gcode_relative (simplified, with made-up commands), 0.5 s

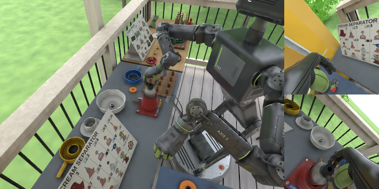R 398 -233 218, -1 0 -100, 84 -54 -1, 28, tips 13 25 124, 24 70 125, 5 67 125, -10 42 56, -22 42 51. L 527 249 323, 5 2 -100, -94 -33 -5, 17, tips 15 -31 124, 24 -63 125, 6 -63 125, -10 -40 66, -21 -39 60. Base. Camera 697 519 964, -21 -66 -72, -95 31 -1

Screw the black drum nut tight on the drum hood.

T1 G91 G1 X-1.3 Y-2.1 Z-0.2 A0.8 B-0.1 C52.1 S34.9
T1 M100 (thumb) 0.8 -2.5 0.0
T1 M100 (index) 0.0 -0.3 0.0
T1 M100 (middle) 0.0 1.3 0.1
T1 M100 (ring) 0.2 -1.5 1.9
T1 M100 (little) -0.4 -0.9 1.8
T2 G91 G1 X-1.0 Y-1.6 Z0.9
